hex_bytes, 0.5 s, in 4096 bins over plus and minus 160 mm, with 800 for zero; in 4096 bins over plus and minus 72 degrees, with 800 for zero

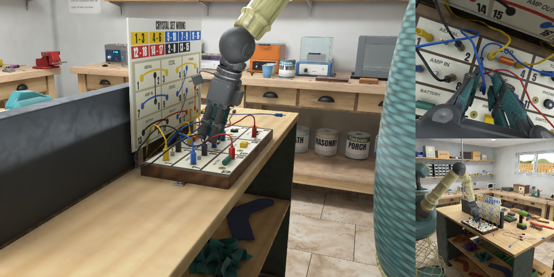R 13 269 1001, -25 96 11, 35 -1 94, 24. Base. Camera 1219, 0 27 96, 100 -2 0

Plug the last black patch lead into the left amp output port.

6B380752C81F795809C8F800800800
